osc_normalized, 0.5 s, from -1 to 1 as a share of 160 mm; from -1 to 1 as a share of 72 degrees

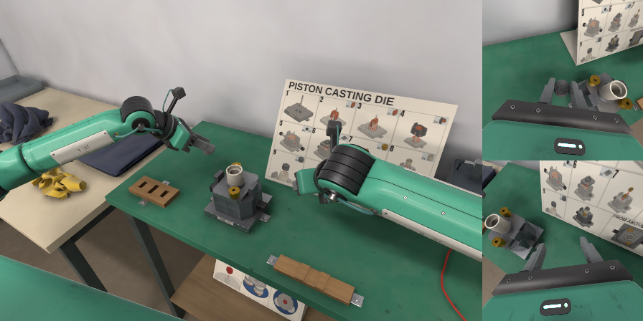R 605 -149 152, 62 29 -73, 43 -90 0, 70. L 693 157 152, 54 -49 -69, -67 -74 0, 31. Base. Camera 89 -202 622, 73 32 -61, 34 -94 -9

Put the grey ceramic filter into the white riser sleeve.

[0.000, -0.003, 0.000, 0.000, 0.000, 0.000, -0.28, -0.378, -0.550, 0.159, -0.016, -0.013, -0.224, 0.48, 0.000, 0.000, 0.000]
